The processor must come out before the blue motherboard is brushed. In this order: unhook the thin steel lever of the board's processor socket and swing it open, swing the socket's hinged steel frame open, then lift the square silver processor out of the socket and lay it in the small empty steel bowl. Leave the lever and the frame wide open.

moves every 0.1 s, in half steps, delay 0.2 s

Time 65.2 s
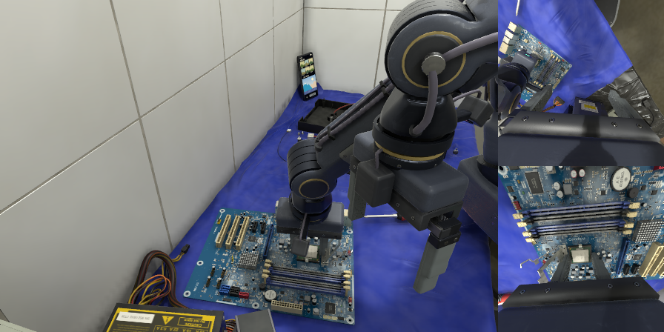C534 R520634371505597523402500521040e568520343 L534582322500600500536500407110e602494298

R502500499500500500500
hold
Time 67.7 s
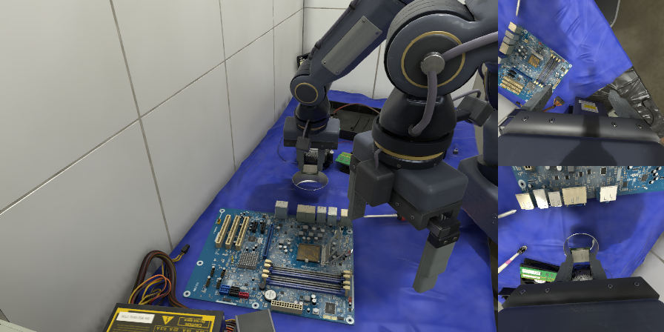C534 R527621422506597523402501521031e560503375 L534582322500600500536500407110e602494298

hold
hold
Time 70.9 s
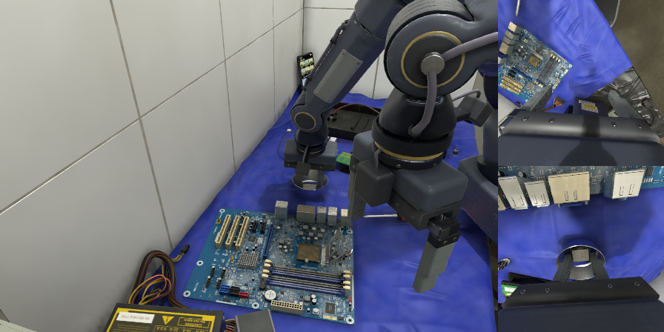C534 R527633422505597523402500521036e553510376 L534582322500600500536500407110e602494298

R502420493
R500416487502500499534
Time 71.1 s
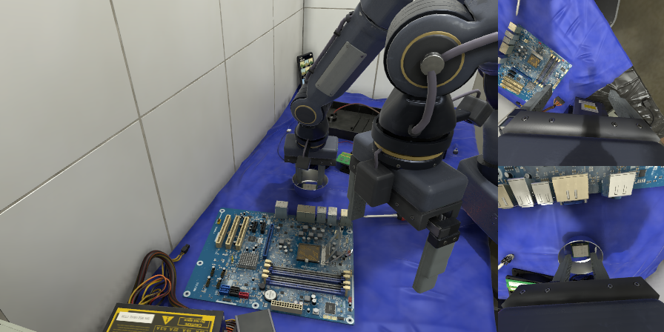C534 R527628422505597523402500522036e558506375 L534582322500600500536500407110e602494298

R498412480
R495418470
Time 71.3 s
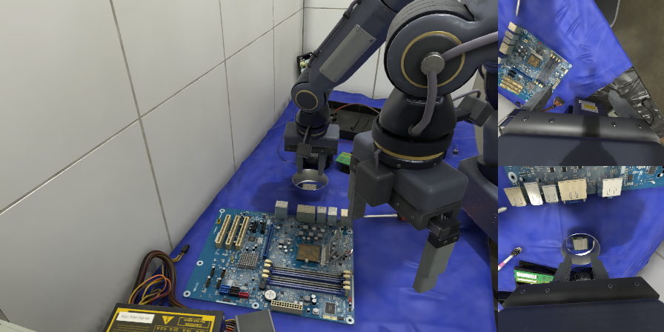C534 R527619421505597523402500521036e564501373 L534582322500600500536500407110e602494298

R491424461500500500500
R492436456
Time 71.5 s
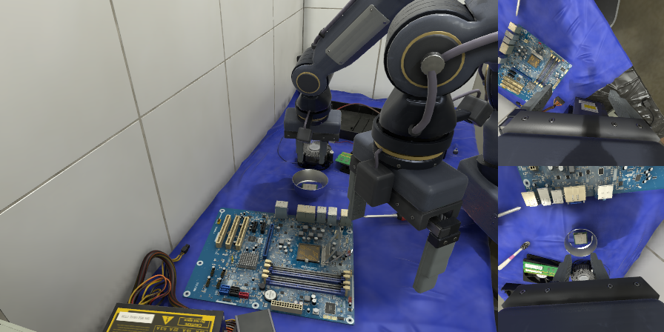C534 R527610418505597524402500521037e570497371 L534582322500600500536500407110e602494298

R494452462
R495472472
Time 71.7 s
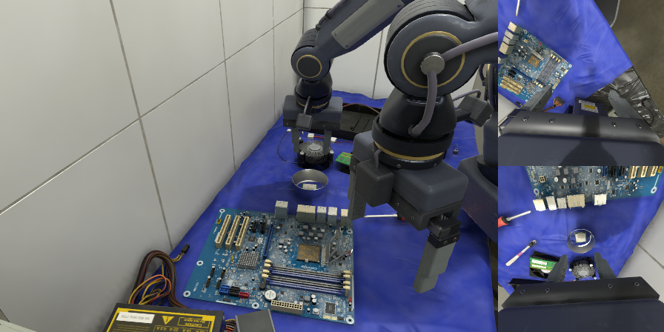C534 R525601413505597524402500521070e575495368 L534582322500600500536500407110e602494298

R498488486
hold
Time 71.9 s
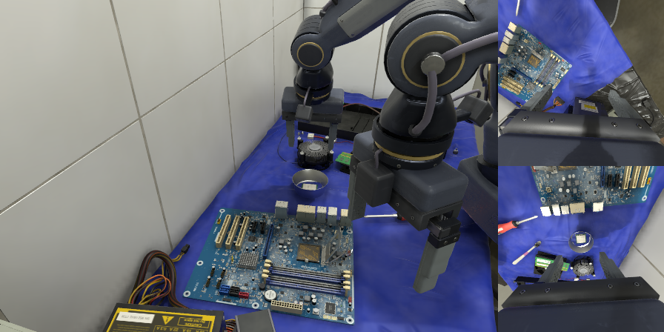C534 R525598410505597524402500521070e578494367 L534582322500600500536500407110e602494298

hold
hold
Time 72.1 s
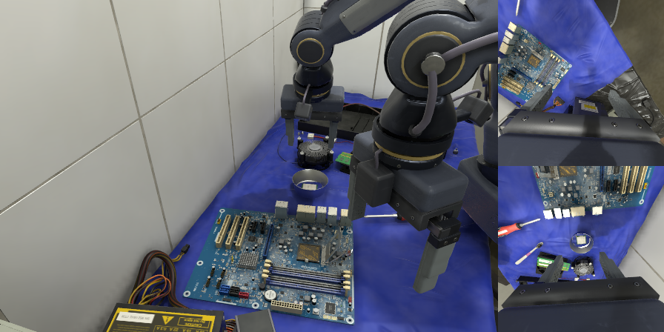C534 R524598409505597524402500522070e578494366 L534582322500600500536500407110e602494298

hold
hold
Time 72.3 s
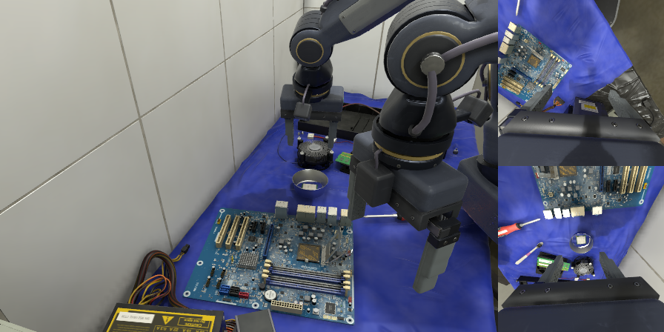C534 R524598409505597524402500522070e578494367 L534582322500600500536500407110e602494298

hold
hold
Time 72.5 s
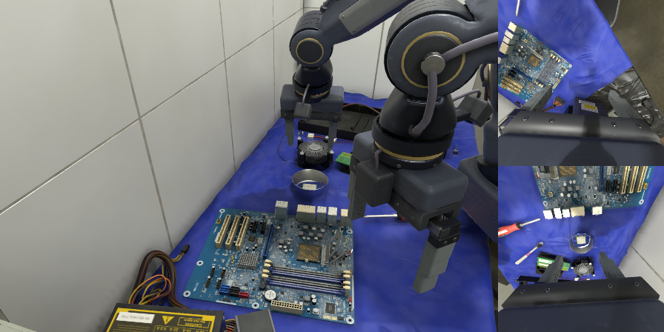C534 R524598409505597524402500521070e578494367 L534582322500600500536500407110e602494298

hold
hold
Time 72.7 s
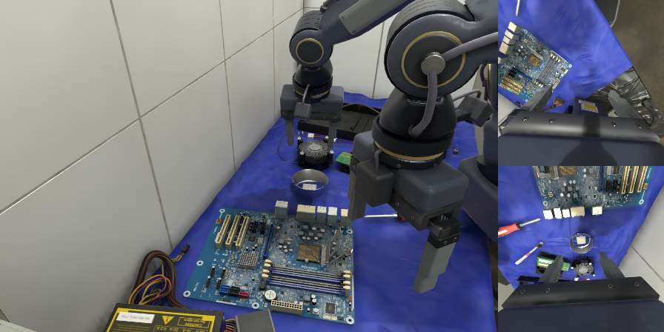C534 R524598409505597524402500521070e578494367 L534582322500600500536500407110e602494298

hold
hold
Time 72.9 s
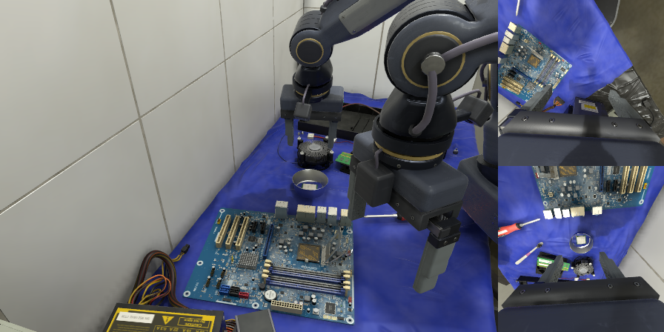C534 R524598409505597524402500521070e578494367 L534582322500600500536500407110e602494298

done
